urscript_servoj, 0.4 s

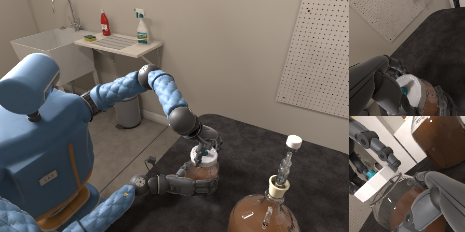R joints 84 -1 -78 79 -5 -38 152, 672 237 75, 20 96 -17, 98 -20 0, 96, tips 17 -8 123, 30 113 118, 6 111 122, -18 111 120. L joints 140 18 -117 68 91 -106 115, 689 240 164, 0 1 -100, -23 -97 0, 81, tips 17 4 124, 28 -91 125, 6 -97 124, -17 -92 121. Torso joints 133. Camera 901 -296 722, -44 69 -57, 85 52 -2
servoj([1.4575, -0.0246, -1.3551, 1.3848, -0.0821, -0.6712, 2.6519]) # right
rq_move(0) # right
set_thumb([0.017, -0.008, 0.123]) # right
set_index([0.030, 0.113, 0.118]) # right
set_middle([0.006, 0.111, 0.122]) # right
set_ring([-0.018, 0.111, 0.120]) # right
servoj([2.4430, 0.3082, -2.0391, 1.1878, 1.5827, -1.8483, 2.0090]) # left
rq_move(39) # left
set_thumb([0.017, 0.004, 0.124]) # left
set_index([0.028, -0.091, 0.125]) # left
set_middle([0.006, -0.097, 0.124]) # left
set_ring([-0.017, -0.092, 0.121]) # left
set_torso([0.133])

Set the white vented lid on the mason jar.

servoj([1.4563, -0.0235, -1.3540, 1.3845, -0.0818, -0.6707, 2.6535]) # right
rq_move(18) # right
set_thumb([0.017, 0.024, 0.126]) # right
set_index([0.037, 0.106, 0.121]) # right
set_middle([0.005, 0.097, 0.125]) # right
set_ring([-0.023, 0.101, 0.123]) # right
servoj([2.4352, 0.3111, -2.0385, 1.1964, 1.5807, -1.8432, 2.0198]) # left
rq_move(80) # left
set_thumb([0.017, -0.013, 0.126]) # left
set_index([0.027, -0.083, 0.126]) # left
set_middle([0.006, -0.090, 0.124]) # left
set_ring([-0.017, -0.088, 0.121]) # left
